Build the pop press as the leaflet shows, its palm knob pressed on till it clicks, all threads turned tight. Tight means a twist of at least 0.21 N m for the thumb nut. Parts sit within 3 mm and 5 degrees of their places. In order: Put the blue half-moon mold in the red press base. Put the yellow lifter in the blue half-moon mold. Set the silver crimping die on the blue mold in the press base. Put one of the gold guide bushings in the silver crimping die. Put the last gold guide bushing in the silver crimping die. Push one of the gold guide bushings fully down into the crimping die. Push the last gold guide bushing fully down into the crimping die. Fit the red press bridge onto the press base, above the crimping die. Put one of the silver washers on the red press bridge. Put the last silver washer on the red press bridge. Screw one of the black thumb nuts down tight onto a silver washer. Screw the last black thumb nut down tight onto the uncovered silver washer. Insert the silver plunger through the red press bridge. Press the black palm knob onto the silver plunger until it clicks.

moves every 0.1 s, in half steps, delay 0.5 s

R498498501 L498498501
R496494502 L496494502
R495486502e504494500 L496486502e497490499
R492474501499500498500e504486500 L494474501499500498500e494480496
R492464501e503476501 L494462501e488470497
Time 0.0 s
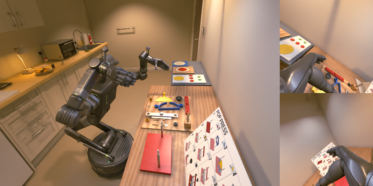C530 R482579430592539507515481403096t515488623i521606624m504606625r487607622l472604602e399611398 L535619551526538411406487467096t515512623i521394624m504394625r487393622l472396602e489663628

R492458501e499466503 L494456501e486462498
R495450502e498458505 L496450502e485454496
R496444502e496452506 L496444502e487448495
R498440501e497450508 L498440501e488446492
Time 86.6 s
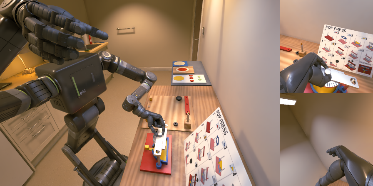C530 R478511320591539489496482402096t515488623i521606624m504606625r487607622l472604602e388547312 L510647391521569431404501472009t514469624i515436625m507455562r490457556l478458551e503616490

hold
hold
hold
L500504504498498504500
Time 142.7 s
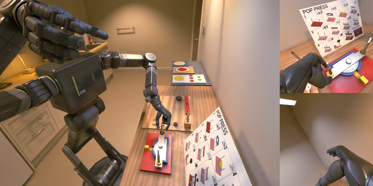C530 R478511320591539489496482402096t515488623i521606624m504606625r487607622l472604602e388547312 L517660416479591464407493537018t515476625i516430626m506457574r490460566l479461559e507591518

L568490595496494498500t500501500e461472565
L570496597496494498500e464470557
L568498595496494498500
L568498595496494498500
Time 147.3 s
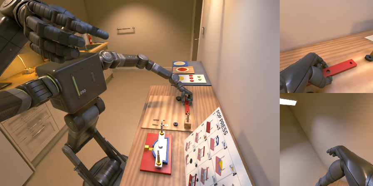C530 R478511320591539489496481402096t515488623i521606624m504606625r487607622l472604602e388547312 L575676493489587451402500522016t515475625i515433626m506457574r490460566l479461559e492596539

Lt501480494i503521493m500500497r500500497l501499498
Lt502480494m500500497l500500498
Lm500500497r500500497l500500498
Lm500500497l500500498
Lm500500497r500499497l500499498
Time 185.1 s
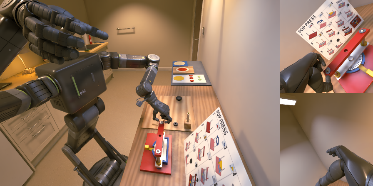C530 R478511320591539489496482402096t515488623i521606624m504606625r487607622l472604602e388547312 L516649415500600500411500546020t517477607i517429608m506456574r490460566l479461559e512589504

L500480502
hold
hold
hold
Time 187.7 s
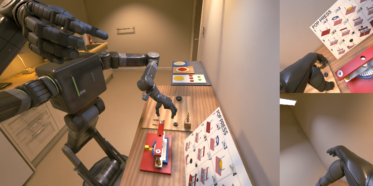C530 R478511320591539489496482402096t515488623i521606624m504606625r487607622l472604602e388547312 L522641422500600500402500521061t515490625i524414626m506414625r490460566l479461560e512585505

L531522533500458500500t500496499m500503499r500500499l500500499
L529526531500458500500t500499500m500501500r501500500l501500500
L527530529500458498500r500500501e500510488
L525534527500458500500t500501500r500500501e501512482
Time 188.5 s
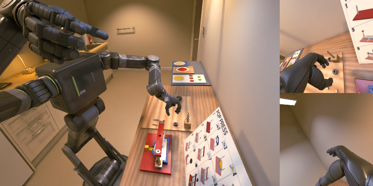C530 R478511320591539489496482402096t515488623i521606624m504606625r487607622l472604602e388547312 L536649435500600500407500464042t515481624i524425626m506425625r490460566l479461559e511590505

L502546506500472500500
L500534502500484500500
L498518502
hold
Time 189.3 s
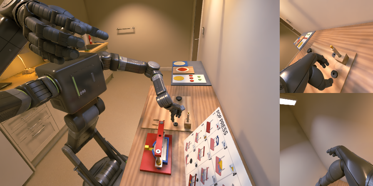C530 R478511320591539489496482402096t515488623i521606624m504606625r487607622l472604602e388547312 L541665440500600500433500426042t515482624i524425626m506425625r490460567l479461560e510599497

L500554500
L500538500
L498522502
hold
hold
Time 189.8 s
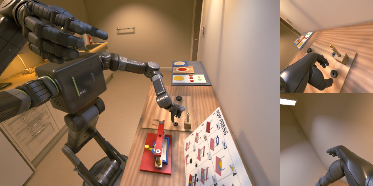C530 R477511320591539489496482402096t515488623i521606624m504606625r487607622l472604602e388547312 L541666440500600500433500426042t515482624i524425626m506425625r490460566l479461560e510600496

hold
hold
Lt500495500i500506500m500505500
hold
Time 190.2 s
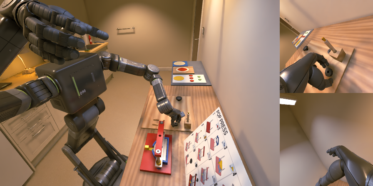C530 R478511320591539489496482402096t515488623i521606624m504606625r487607622l472604602e388547312 L541675439500600500433500426042t515482624i524425626m506425625r490460566l479461560e508604494

Lt500495500i500506500m500505500
Lt500496500i500506500m500505500
Lt500496500i500506500m500505500
Lt500496500i500506500m500505500
Lt500501500i500502500m501505500
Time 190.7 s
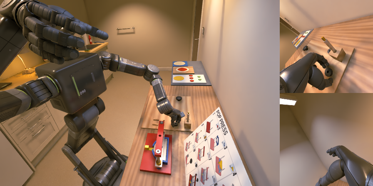C530 R478511320591539489496482402096t515488623i521606624m504606625r487607622l472604602e388547312 L541675440500600500433500426037t515480624i524428626m506428625r490460566l479461560e508604494

Lt500501500m501505500
Lt500498499i500503499m500501499
Lt501491499i499505499m500501499r500500499l500500499
Lt501487497i499506498m499503498r500500497l500500497
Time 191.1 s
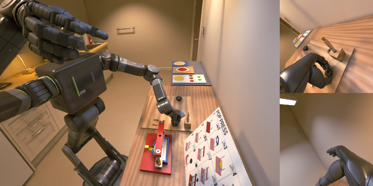C530 R478511320591539489496482402096t515488623i521606624m504606625r487607622l472604602e388547312 L541675440500600500433500426026t515475624i524435626m506434625r490460566l479461560e508604494

Lt501486497i499507498m500505498
Lr500500497l501500497
Li499508498r500500497l501500497
L498498500r500500497
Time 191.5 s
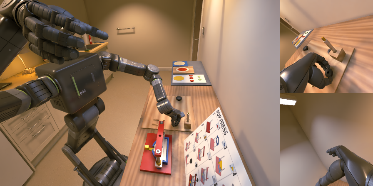C530 R478511320591539489496482402096t515488623i521606624m504606625r487607622l472604602e388547312 L541675440500600500433500426025t515476624i524436626m506437625r490460566l479461560e508604494

hold
Lr500500497l500500498
hold
L500494502t502487497m499506498r500499497l500499498
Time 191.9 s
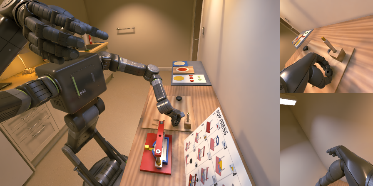C530 R478511320591539489496482402096t515488623i521606624m504606625r487607622l472604602e388547312 L541675440500600500433500426023t515474624i524437626m507437625r490460563l479461556e508604494

L500488502t502486497
L500476502l500499499e506484502
L498464502i498508498r499499499
L500456502
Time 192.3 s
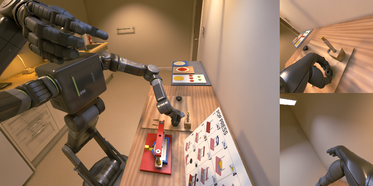C530 R478511320591539489496482402096t515488623i521606624m504606625r487607622l472604602e388547312 L541675439500600500433500426023t515474624i524437626m507437625r491460559l479461554e508604494

L498458500r499499499l500499499
L498466500
hold
Lt501486497r500498499
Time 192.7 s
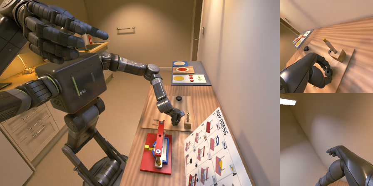C530 R478511320591539489496482402096t515488623i521606624m504606625r487607622l472604602e388547312 L541672440500600500433500426022t515474624i524437626m506437625r491459557l479460552e509603495

L500498502
hold
L498494502
L496474496500506500500
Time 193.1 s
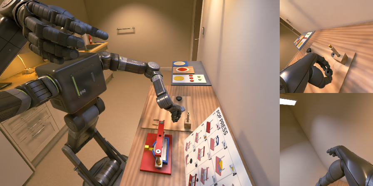C530 R478511320591539489496482402096t515488623i521606624m504606625r487607622l472604602e388547312 L541665439500600500433500426022t515474624i524437626m506437625r490458556l478458551e510600496

L493452486500512500500
L481434465500518500500
L470428447500522500500e513466472
L461430426500526500500e518450453
L457436416500528500500e520428439
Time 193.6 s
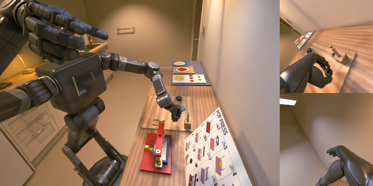C530 R478511320591539489496482402096t515488623i521606624m504606625r487607622l472604602e388547312 L541665439500600500433500426022t515474625i524437626m506437625r490457556l478458551e510600496

L453446410500528500500e517418427
L454452408500528500500e509418422
L452458408500528500500e499442422
L450462406500528502500e491468422
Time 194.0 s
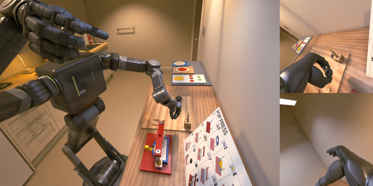C530 R478511320591539489496481402096t515488623i521606624m504606625r487607622l472604602e388547312 L537652432500600500424500436022t515474625i524437626m506437625r490457556l478458551e512595494

L450468406500528502500e485484419
L450472404498528500500t500486496i499509497m500505498
L450474402498528500500
L450476402498526500500
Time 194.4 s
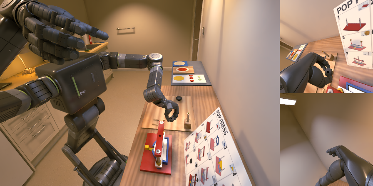C530 R478511320591539489496482402096t515488623i521606624m504606625r487607622l472604602e388547312 L528642413500600500412501452022t515474625i524437626m506437625r490457556l478458551e515581480

L450482402500528500500e467492421
L452488406500528500500e463490420
L457498416498524500500e465496433
L463510432498520500500
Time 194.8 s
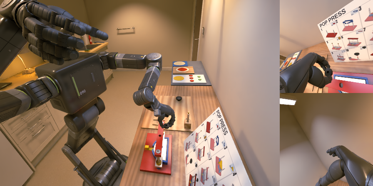C530 R477511320591539489496482402096t515488623i521606624m504606625r487607622l472604602e388547312 L519636394500600500405500469022t515474624i524437626m506437625r490457556l478458551e512576464

L478522459498512500500
L491532486498506500500
L498524502
L500508504
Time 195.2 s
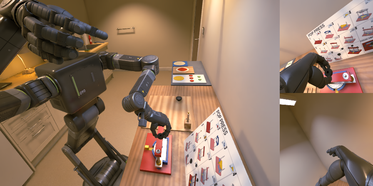C530 R477511320591539489496482402096t515488623i521606624m504606625r487607622l472604602e388547312 L509633374500600501401500487022t514474624i524437626m506437625r490457556l478458551e506574448

Lt503486497
hold
hold
L500506502
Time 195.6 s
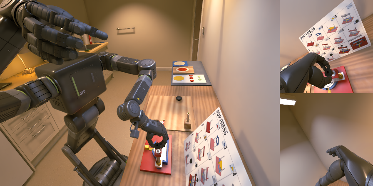C530 R477511320591539489496482402096t515488623i521606624m504606625r487607622l472604602e388547312 L505638367500600500400500495022t514474624i524437626m506437625r490457556l478458551e501577441

L502512500
L502516500
L500512500
L498506502
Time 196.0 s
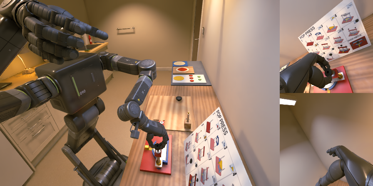C530 R477511320591539489496482402096t515488623i521606624m504606625r487607622l472604602e388547312 L505639367500600500400500495022t515474624i524437626m506437625r490457556l478458551e501577441

hold
L498498504
hold
hold
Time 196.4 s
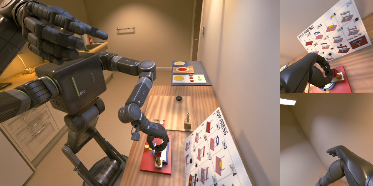C530 R477511320591539489496482402096t515488623i521606624m504606625r487607622l472604602e388547312 L505642366500600500400500495022t515474624i524437626m506437625r490457556l478458551e501579441

L498498504500516500500
L498498504500536500500
L500498502500570500500e532480551
L500498502500598500500
L498498504500614500500e543478586
L498498504500614500500t499487496
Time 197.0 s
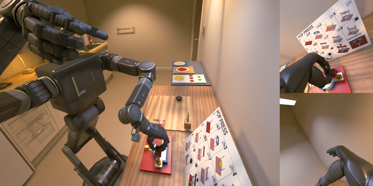C530 R477511320591539489496482402096t515488623i521606624m504606625r487607622l472604602e388547312 L505642366500600500400500495022t515474624i524437626m506437625r490457556l478458551e501579441

L498498504500608500500e525488567
L498500504500598502500e516476547
L498500506500588502500
L500498506500578502500
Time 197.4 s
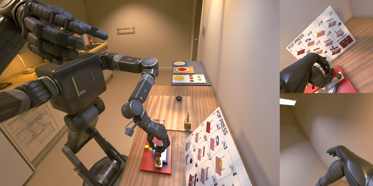C530 R477511320591539489496482402096t515488623i521606624m504606625r487607622l472604602e388547312 L506642366500600500407500536022t516474624i524436626m506437625r490457556l478458551e506576450

L500498506500572500500
L500498504500564500500
L500494504498542502500
L500492504500518502500
